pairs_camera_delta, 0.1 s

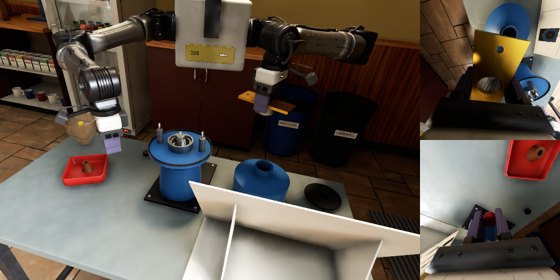R -266 15 658, -6 84 54, -48 -50 72, 23. L 161 -104 694, -6 84 54, -61 40 -69, 58. Camera 552, 6 -84 -54

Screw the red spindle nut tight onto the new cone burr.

R: position x=+31 y=-34 z=-19 rotation rx=+1.9 ry=-22.7 rz=-14.4 grip=-8 | L: position x=+0 y=-1 z=-1 grip=-11
